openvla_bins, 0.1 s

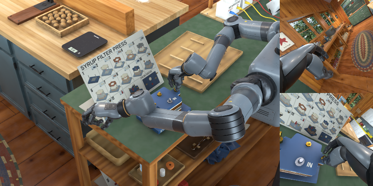R 167 -29 1813, 3 76 65, -50 -55 67, 7, tips 17 36 124, 25 67 125, 6 50 121, -13 40 66. L -164 114 1457, -42 68 60, 91 37 20, 46, tips 17 -15 124, 26 -78 125, 6 -78 125, -13 -40 67. Base. Camera 1294, -3 -76 -65

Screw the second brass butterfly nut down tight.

128 128 129 128 128 128 18 128 127 127 128 128 128 128 129 127 128 128 128 128 128 128 128 128 128 123 128 128 128 128 128 128 128 128 128 128 128 128 128 128 128
